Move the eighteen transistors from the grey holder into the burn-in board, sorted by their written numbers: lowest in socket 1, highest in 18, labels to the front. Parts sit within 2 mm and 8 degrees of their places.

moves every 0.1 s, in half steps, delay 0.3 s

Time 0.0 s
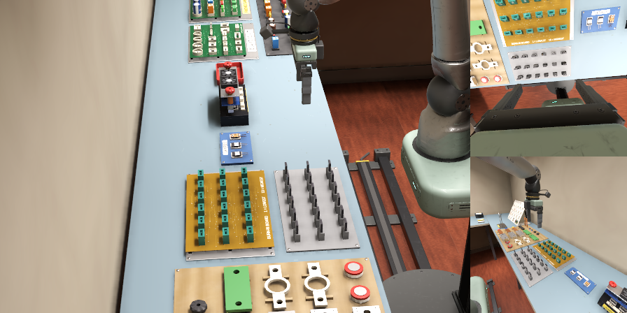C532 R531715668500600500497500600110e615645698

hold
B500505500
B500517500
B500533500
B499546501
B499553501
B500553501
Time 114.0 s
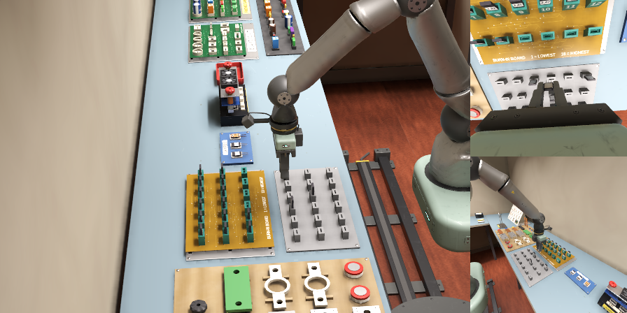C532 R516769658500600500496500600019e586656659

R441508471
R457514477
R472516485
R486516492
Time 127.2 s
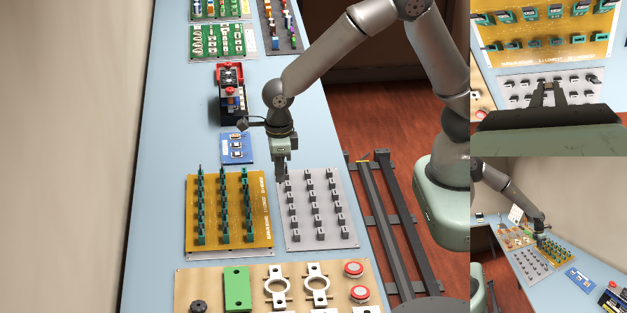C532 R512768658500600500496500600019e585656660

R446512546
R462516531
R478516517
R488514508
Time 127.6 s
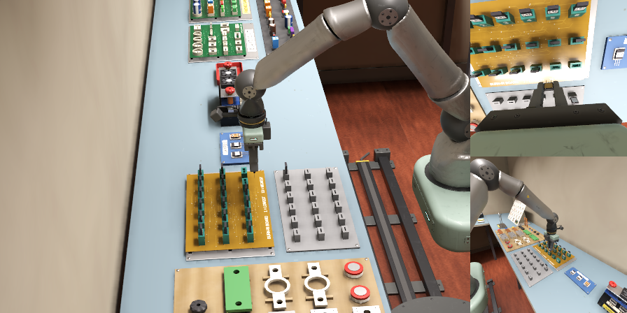C532 R497770671501600500496500600019e573663664

R496510505
R497506501
R500502500
hold
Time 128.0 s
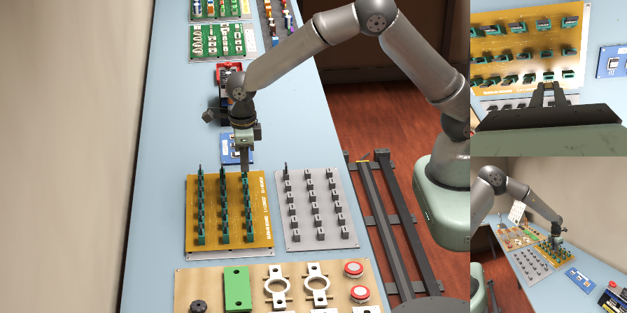C532 R494773674500600500496500600019e570666665

hold
hold
R500510500
R500520500
R500524500
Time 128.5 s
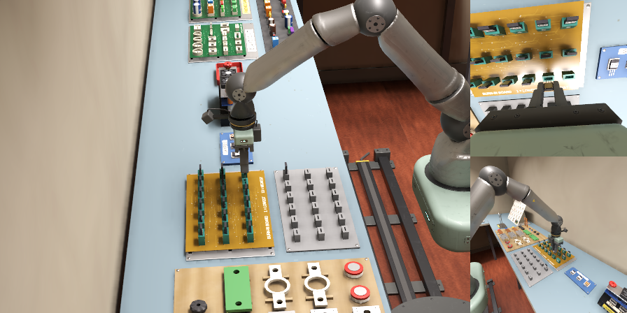C532 R494773674500600500496500600019e570666664

R500524500
R500522500
R500516500e493506491
R500510500
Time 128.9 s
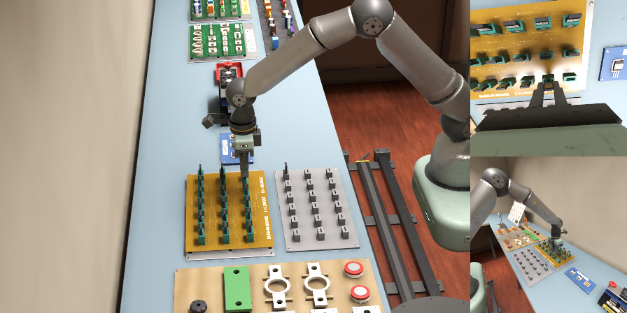C532 R494777674500600500496500600019e568667664

R501508498
hold
hold
hold
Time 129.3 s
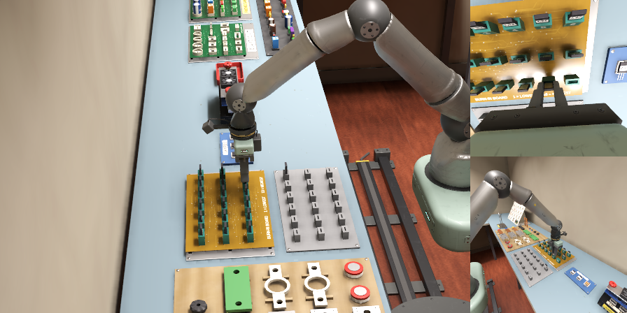C532 R494781674500600500496500600019e566669663

R500500500500500500515
hold
hold
hold
R500490500
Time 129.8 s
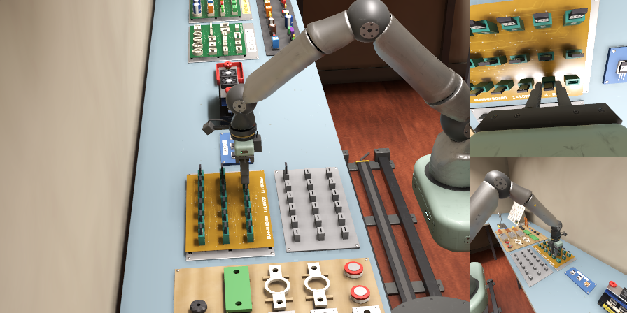C532 R494781673500600500496500600034e566669663

R500474500
R503466503
R507472505
R522482511
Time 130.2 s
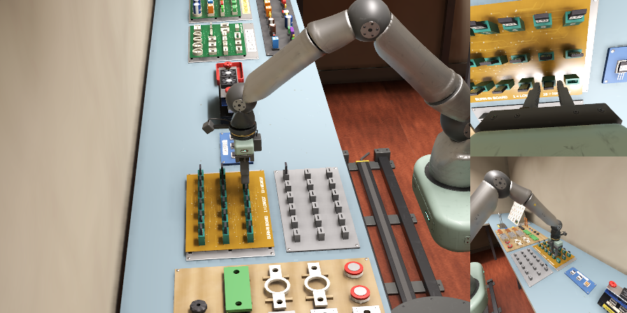C532 R494778673500600500496500600034e568668663

R543492521
R562496533
R575498540
R577502539
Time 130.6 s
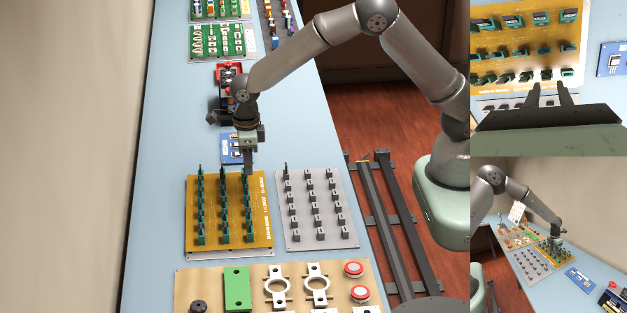C532 R499774676500600500496500600034e573664665

R572508536
R556514528
R539520521
R523526513
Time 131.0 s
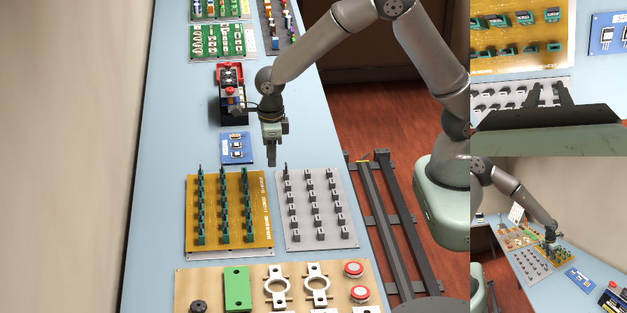C532 R515775685500600500496500600034e582657669

R511528504
R504526501
R502520501
R500512500
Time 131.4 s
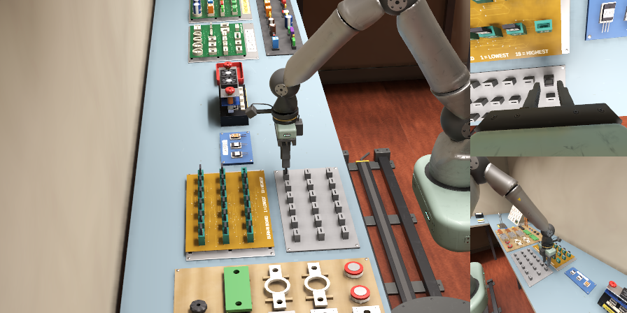C532 R521780688500600500496500600034e583657670

R500508500
hold
hold
hold
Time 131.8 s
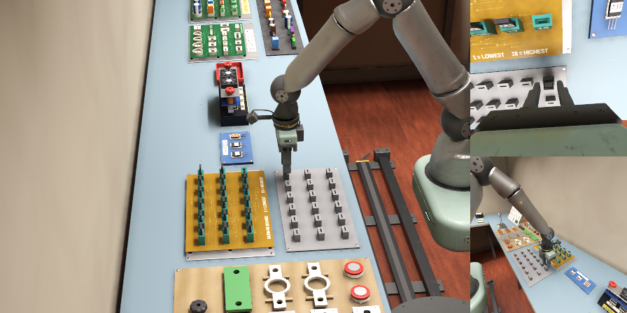C532 R522783688500600500496500600034e581658670

R500500500500500500466
hold
hold
hold
R500492500
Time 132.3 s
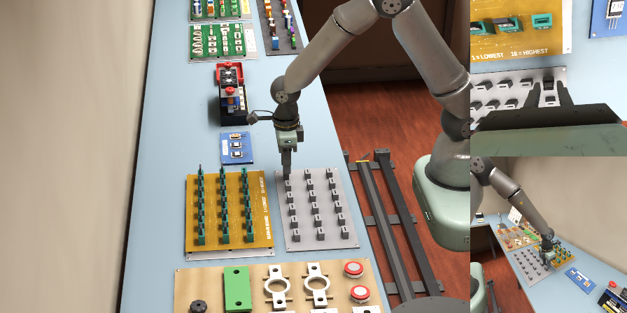C532 R522783688500600500496500600019e581658670

R500478500
R500462500
R500448500
R492448499
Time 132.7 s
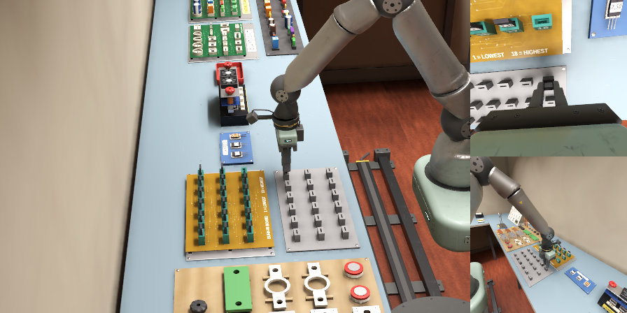C532 R522781688500600500496500600019e582657670

R475458499
R451474498
R428486498
R413496497
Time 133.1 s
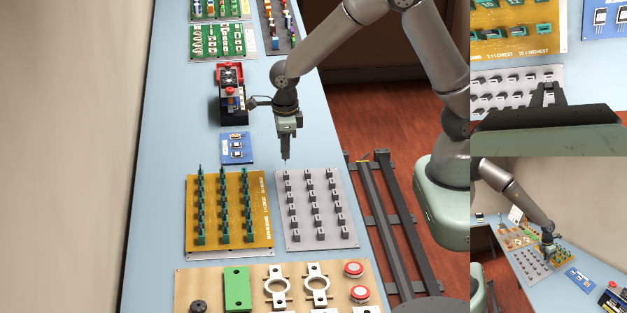C532 R519771688500600500496500600019e587655670

R412504496
R427510495
R448516497
R470516499
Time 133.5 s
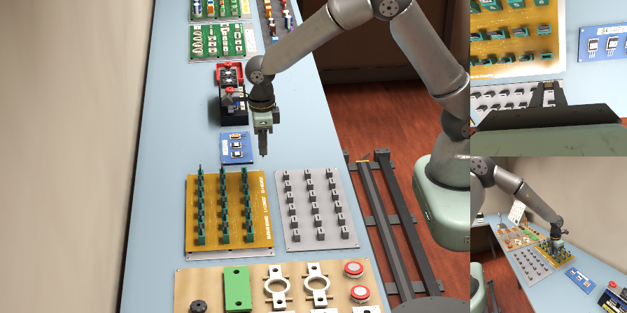C532 R502769687501600500496500600019e575661669

R485514501
R494510500
R498508499
hold
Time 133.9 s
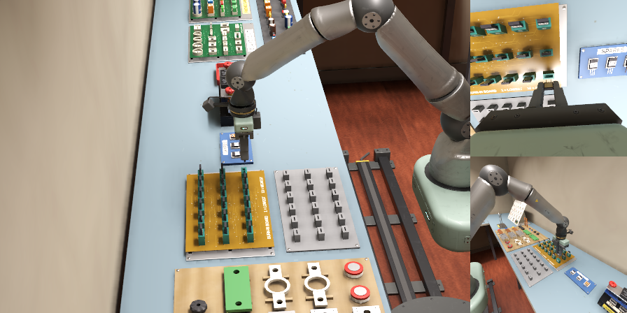C532 R494772687500600500496500600019e569666670

hold
hold
R502510501
R502520501
R502524501
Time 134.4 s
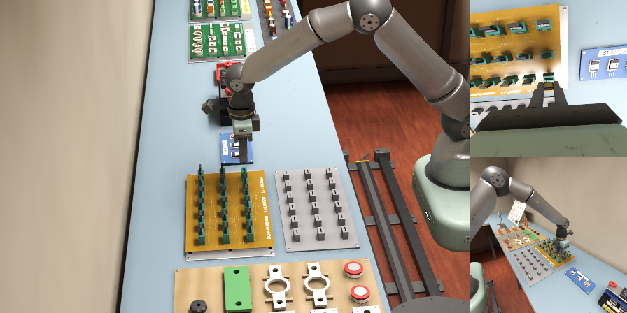C532 R493773686500600500496500600019e568667670

R500522500
R500518500
R500516500
R500512500
